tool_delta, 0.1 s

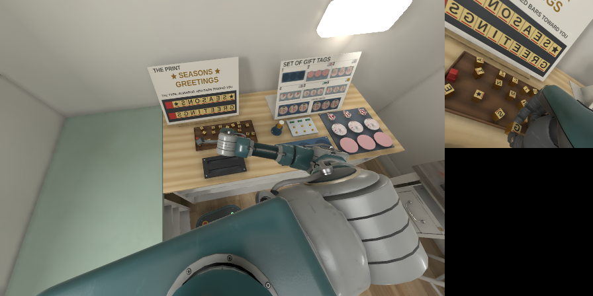R 7 653 341, -1 100 0, 7 0 100, 4, tips 15 33 124, 16 59 125, 7 44 68, -10 40 59, -21 40 54. Base. Head -20 64. Camera 1520, 0 90 44, 100 0 0

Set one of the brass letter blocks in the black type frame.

R464453500500500488497t502512497i502489496m500500498r500501498l500501498 B500500500
